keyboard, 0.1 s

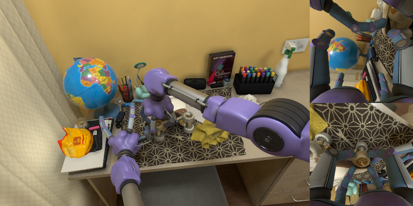R -52 640 589, -9 99 12, -95 -12 28, 63, tips 0 -40 178, 40 1 179, 0 43 178, -41 1 179. L -204 621 576, -15 11 98, 87 48 8, 195, tips 0 109 179, 110 0 179, 0 -110 179, -110 0 179. Camera 759, -7 66 75, 99 10 0

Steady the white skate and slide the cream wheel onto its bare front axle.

R> d3 r12 w1 z14 index -1 0 0 middle 0 -2 0 ring 2 0 0 L> r1
